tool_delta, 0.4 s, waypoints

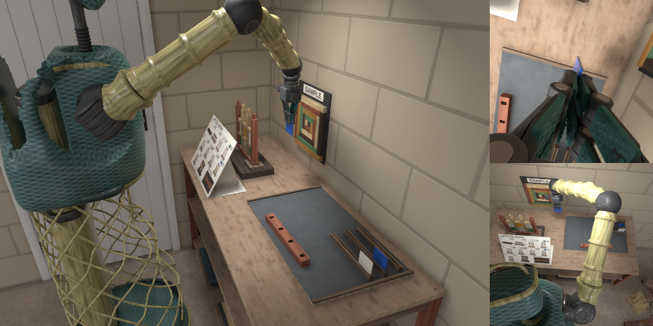R 190 513 1464, 0 100 0, 95 0 32, 2. Base. Camera 1670, -1 44 90, 100 2 0

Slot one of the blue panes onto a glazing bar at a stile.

R640469455500500500498 B500500500
